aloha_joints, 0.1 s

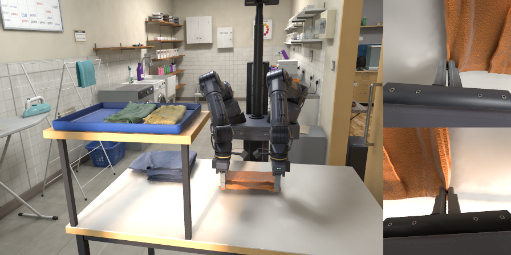R joints -4 73 1 56 -26 56 -70, 626 -126 836, -1 0 -100, 100 0 -1, 4. L joints -25 80 -39 57 23 54 -90, 618 94 836, 0 0 -100, -100 -1 0, 4. Torso joints 588. Base. Camera 1803 14 1415, -94 -21 -27, -21 98 -3
[-0.428, 1.388, -0.675, 0.997, 0.407, 0.948, -1.577, 0.03, -0.069, 1.277, 0.024, 0.975, -0.459, 0.974, -1.220, 0.03, 0.588, 0.000, 0.000, 0.000]

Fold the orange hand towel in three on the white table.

[-0.481, 1.308, -0.678, 1.126, 0.401, 0.869, -1.590, 0.04, -0.089, 1.184, 0.010, 1.111, -0.476, 0.892, -1.178, 0.04, 0.588, 0.000, 0.000, 0.000]
